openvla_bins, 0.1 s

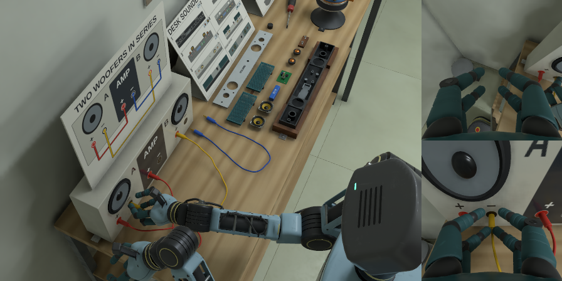R -204 184 1338, -79 -6 61, 45 -73 52, 20, tips 19 -18 131, 19 18 131, -19 9 130, -19 -8 130. L -213 305 1099, -66 39 64, 8 -81 58, 22, tips 19 19 131, 19 -20 131, -19 -19 131, -19 19 131. Base. Camera 1266, -1 -58 -81

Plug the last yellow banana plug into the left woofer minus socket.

127 128 128 128 128 128 45 128 128 128 128 128 128 128 124 126 128 132 126 128 128 128 128 128 128 50 128 128 128 128 128 128 128 128 128 128 128 128 128 128 128
